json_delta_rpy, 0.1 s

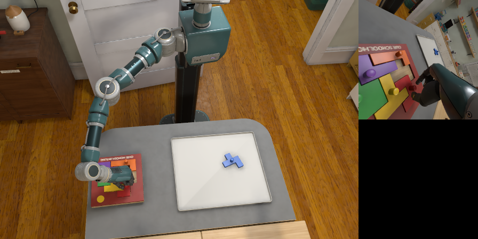R 561 -442 58, 29 13 -95, -36 93 1, 12, tips 15 26 124, 15 63 126, 7 44 69, -10 41 61, -21 40 55. Base. Camera 1024 -353 1260, -51 14 -85, 23 97 3

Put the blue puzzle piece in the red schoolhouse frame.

{"arm": {"position": {"x": -1.2, "y": 14.4, "z": 9.0}, "rotation": {"roll": 0.0, "pitch": 0.0, "yaw": -1.5}, "grip": 0.27, "little": {"little_x": -0.1, "little_y": 0.0, "little_z": 1.5}}}
